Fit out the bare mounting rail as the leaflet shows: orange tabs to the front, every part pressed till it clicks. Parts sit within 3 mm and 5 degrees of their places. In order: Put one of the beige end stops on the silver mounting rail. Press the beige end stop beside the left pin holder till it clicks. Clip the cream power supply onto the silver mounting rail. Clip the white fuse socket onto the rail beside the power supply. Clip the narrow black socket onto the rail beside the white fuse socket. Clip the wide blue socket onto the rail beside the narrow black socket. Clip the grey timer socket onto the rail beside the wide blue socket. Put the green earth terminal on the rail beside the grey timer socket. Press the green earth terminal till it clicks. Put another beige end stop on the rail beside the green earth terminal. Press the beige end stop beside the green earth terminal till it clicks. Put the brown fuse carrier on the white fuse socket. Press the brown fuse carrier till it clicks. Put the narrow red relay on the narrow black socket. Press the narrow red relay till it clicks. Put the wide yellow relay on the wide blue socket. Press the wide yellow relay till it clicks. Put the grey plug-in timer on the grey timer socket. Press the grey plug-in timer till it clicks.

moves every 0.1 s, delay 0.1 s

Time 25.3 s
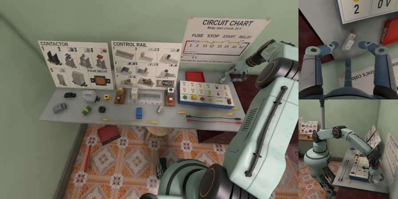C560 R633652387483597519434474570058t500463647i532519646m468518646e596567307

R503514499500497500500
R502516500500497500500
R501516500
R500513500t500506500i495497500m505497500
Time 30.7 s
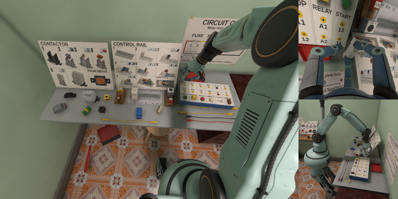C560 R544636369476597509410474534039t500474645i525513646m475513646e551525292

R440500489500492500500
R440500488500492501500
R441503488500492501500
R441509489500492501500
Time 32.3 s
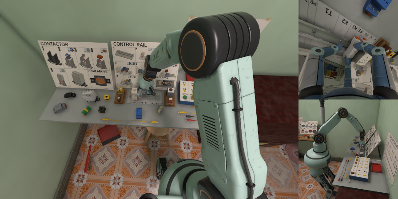C560 R482656356474596501404474506039t500474645i525513646m475513646e525535299

R497504500501501501500
R498504500
R498504500
R497504500
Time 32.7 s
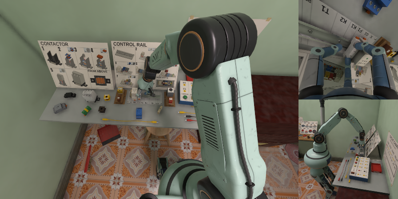C560 R481658356473596503404473507039t500474645i525513646m475513646e524536299

R498503499
R499502498
R499502498
R500503500
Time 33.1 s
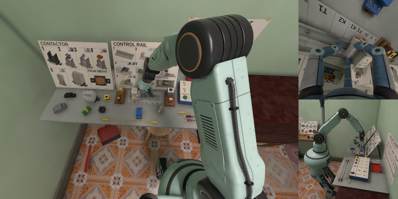C560 R480659356473596503404472507039t500474645i525513646m475513646e524536300

R500505500
R501506500
R501508500
R501511500
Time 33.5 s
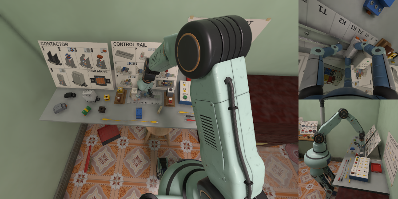C560 R481660356472596503404472507039t500474645i525513645m475513646e523537301

R501512500
R500512500
R500512500
hold
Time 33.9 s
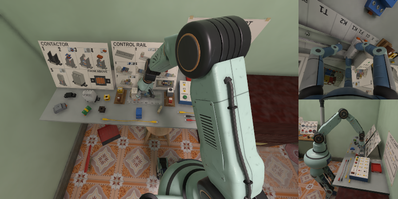C560 R481661357471596503404471506040t500474645i526515645m475515645e524537301

hold
hold
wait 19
R499506500500500499500
R499501500
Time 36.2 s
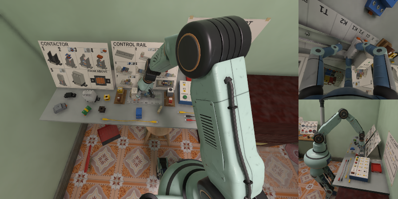C560 R481661357471596503405471506040t500474645i526515645m475516645e524537301

R500498501500500499500t500498500i498499500m502498500
R500497501500500500500t500494501i502502501m498501501
R501494501t500491501i504503501m495503501
R500490500i504504501
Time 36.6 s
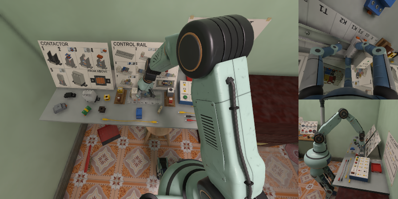C560 R481659356471596503405471506043t500471646i527514646m474514646e525536300

R498480499500502499500
R494468499500505499500t500497500i503502500m496502500
R485459498500512498500
R476458496499519496500t500498500
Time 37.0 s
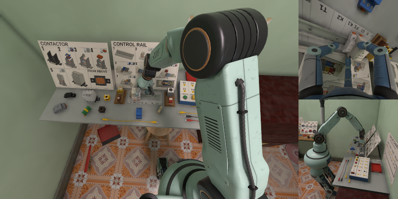C560 R479649356472596505405472512054t500465646i531518647m469517647e525530293

R466463495498526494500
R461474495497531494500
R458486495496534494500
R458495495495535494500
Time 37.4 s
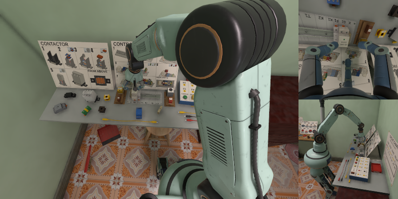C560 R465635354483598511415480549057t500463646i532518647m468518647e517528287

R457499495495535495500
R458501496495535496500
R459501496494534497500
R459501495494534498500
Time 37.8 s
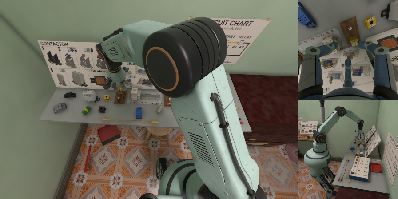C560 R449634352495599509445489583057t500463646i532518647m468518647e506535289

R465501496494529498500
R472501497495523499500
R481501498497515500500
R491500499499508501500
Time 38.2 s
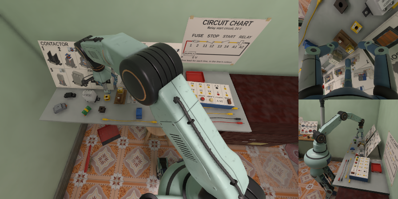C560 R433634350500600501488499599057t500463646i532518647m468518647e494549292

R497500500
hold
hold
hold
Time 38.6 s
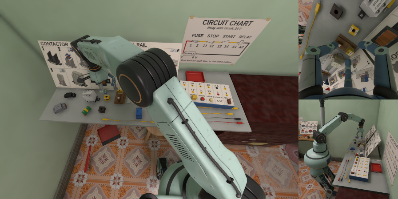C560 R431634350500600500492500600057t500463646i532518647m468518647e493549292

B500502500
B500506500
B500511500
B499515500
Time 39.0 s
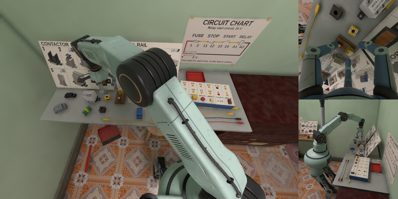C560 R431634350499600500492500600057t500463646i532518647m468518647e493549292

B499518500
B500522500
B500526500
B499528500
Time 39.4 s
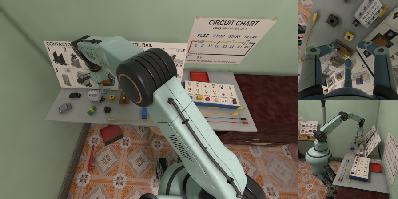C560 R431634350499600500492499600057t500463646i532518647m468518647e494549292

B499531499
B499533499
B499535500
B499536500
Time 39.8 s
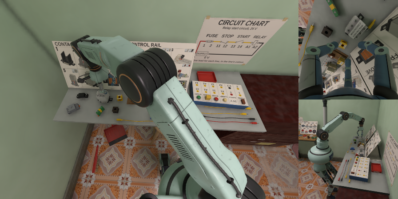C560 R431634350499600500492500600057t500463646i532518647m468518647e493549292

B499538500
B499539500
B499538500
B499538500
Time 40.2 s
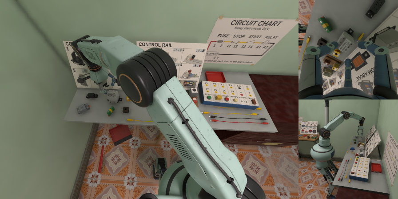C560 R431634350499600500492500600057t500463646i532518647m468518647e493549292

B499536500
B500535500
B500534499
B499532499
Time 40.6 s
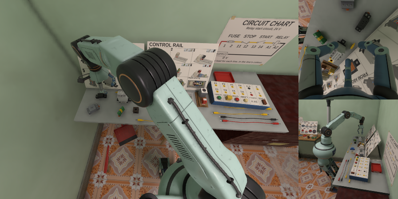C560 R431634350499600500492500600057t500463646i532518647m468518647e493549292

B499529500
B499526500
B499522500
B500519500
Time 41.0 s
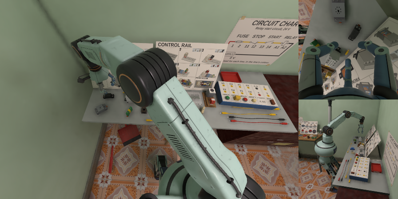C560 R431634350499600500492500600057t500463646i532518647m468518647e493549292

B500515500
B500511500
B500506500
hold
